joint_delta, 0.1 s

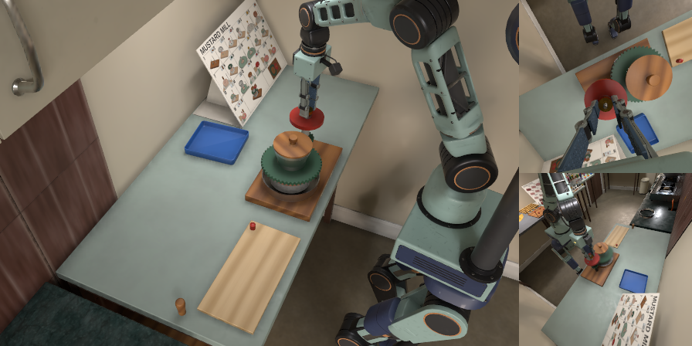R joints -26 24 -49 105 20 60 151, 473 -107 223, 0 -1 -100, 3 100 -1, 29. Torso joints 374. Base. Camera 12 888 1070, 37 -59 -72, -85 -53 0

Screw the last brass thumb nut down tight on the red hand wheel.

R500500500501500499499515 B500500500
